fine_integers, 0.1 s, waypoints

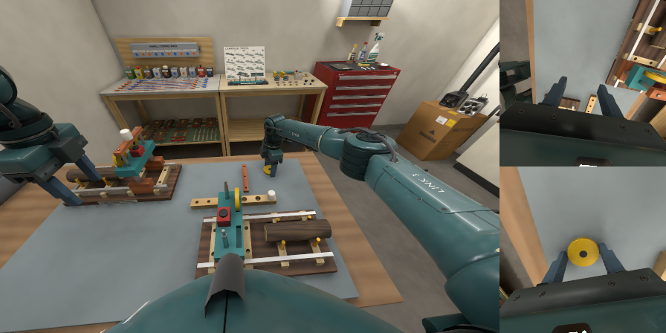R 619 -145 24, 0 0 -100, -99 -16 0, 60. L 378 319 240, 0 0 -100, 100 -1 0, 58. Base. Camera 112 -8 511, 73 -7 -67, -10 -100 0
61900,-14491,2406,-23870,20385,58,5964,37761,31941,24033,-22342,-22084,61,5787,0,0,0

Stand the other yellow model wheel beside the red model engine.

61911,-14514,2458,-23747,20342,139,4574,37712,31970,24012,-22279,-22186,-122,5787,-7,2,-1
